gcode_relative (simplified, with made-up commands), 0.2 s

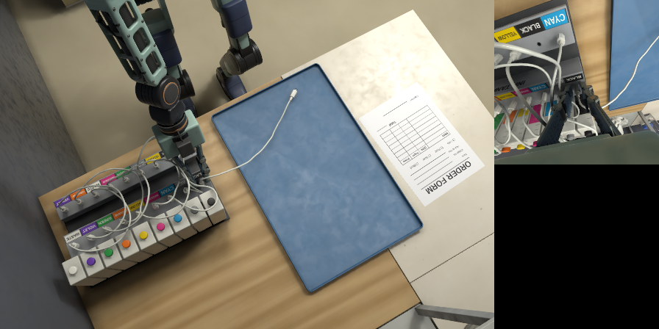R 546 -212 105, 47 0 -89, 0 100 0, 21. Base. Camera 827 -225 1160, -23 12 -96, 45 89 0

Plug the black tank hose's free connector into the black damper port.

G91 G1 X-8.9 Y0.1 Z20.2 A0.2 B0.4 C0.0 S21.4
